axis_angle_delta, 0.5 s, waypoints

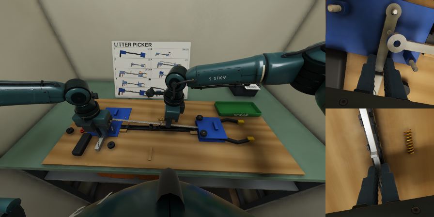R 438 -6 54, -1 10 -100, 100 0 0, 7. L 387 259 31, 0 0 -100, 1 -100 0, 14. Base. Head 2 43. Camera 112 3 441, 73 3 -68, 4 -100 0

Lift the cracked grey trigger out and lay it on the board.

right position: 0.0 0.0 0.0; rotation: -0.99 0.09 -0.05 0.2; gripper: 0.0
left position: 0.0 0.0 1.0; gripper: 0.0
base: 0.0 0.0 0.0
